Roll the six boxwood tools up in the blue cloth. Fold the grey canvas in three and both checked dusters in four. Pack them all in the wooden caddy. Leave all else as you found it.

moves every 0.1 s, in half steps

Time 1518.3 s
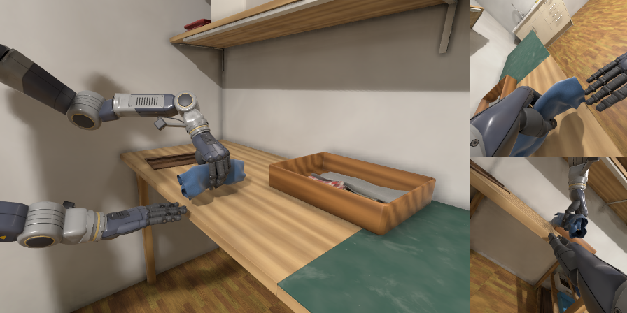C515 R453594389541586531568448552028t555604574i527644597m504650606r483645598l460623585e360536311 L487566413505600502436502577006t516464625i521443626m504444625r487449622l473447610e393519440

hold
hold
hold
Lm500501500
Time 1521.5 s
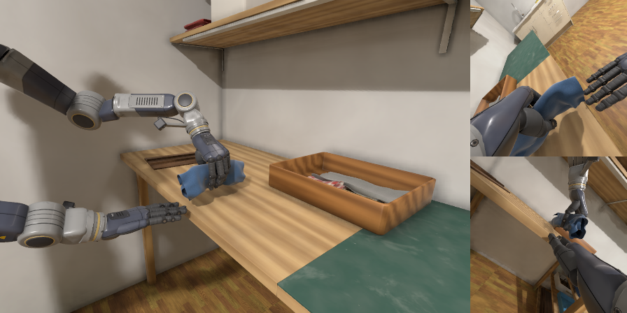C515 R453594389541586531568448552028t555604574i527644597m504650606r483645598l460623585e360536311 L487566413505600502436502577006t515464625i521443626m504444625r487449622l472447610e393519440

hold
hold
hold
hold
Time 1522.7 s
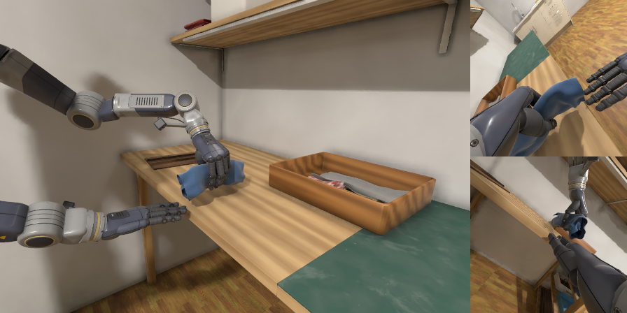C515 R453594389541586531568448552028t555604574i527644597m504650606r483645598l460623585e360536311 L487566413505600502436502577005t515464625i521443626m504444625r487449622l472448610e393519440

hold
hold
hold
hold
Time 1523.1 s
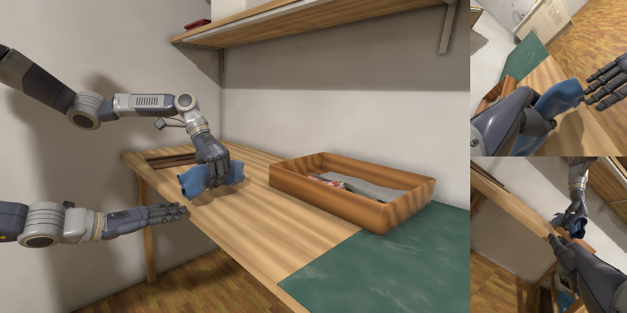C515 R453594389541586531568448552028t555604574i527644597m504650606r483645598l460623585e360536311 L487566413505600502436502577005t515464625i521443626m504444625r487449622l472448610e393519440

hold
hold
hold
hold
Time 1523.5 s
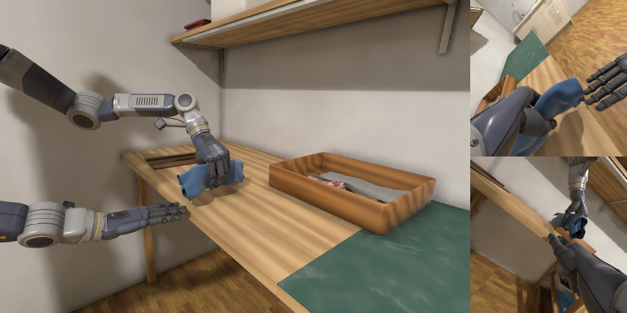C515 R453594389541586531568448552028t555604574i527644597m504650606r483645598l460623585e360536311 L487566413505600502436502577005t515464625i521443626m504444625r487449622l472448610e393519440

Rm500499500
Rm500503496
Rm500504495
hold
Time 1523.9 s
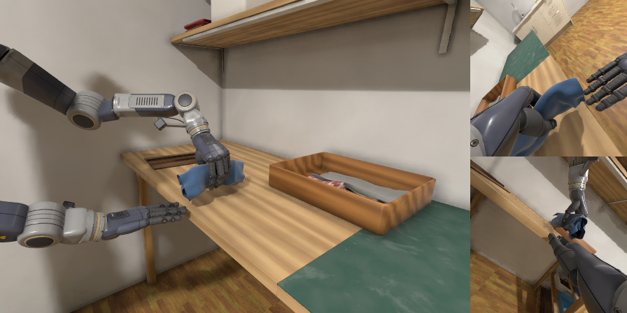C515 R453594389541586531568448552028t555604574i527644597m504650607r483645598l460623585e360536311 L487566413505600502436502577005t515464625i521443626m504444625r487449622l472448610e393519440

hold
hold
Rm500499500
Rm500503496
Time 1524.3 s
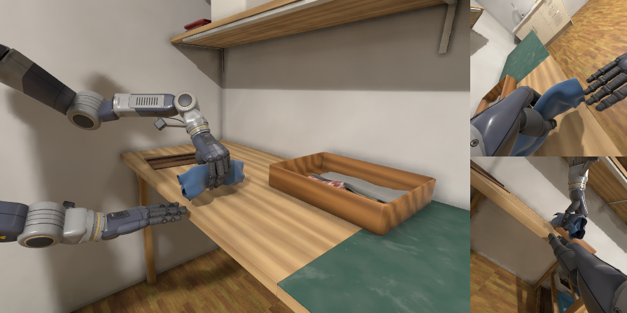C515 R453594389541586531568448552028t555604574i527644597m504648608r483645598l460623585e360536311 L487566413505600502436502577005t515464625i521443626m504444625r487449622l472448610e393519440

hold
hold
hold
hold
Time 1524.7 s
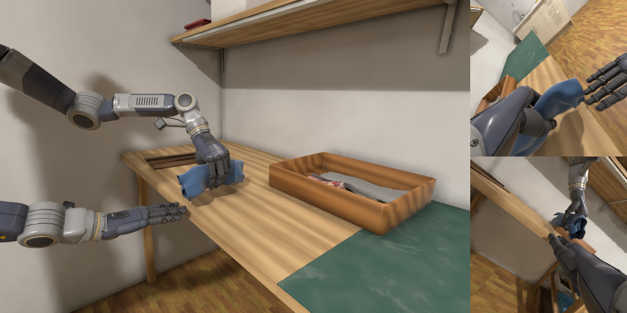C515 R453594389541586531568448552028t555604574i527644597m504650606r483645598l460623585e360536311 L487566413505600502436502577005t515464625i521443626m504444625r487449622l472448610e393519440

hold
hold
hold
hold
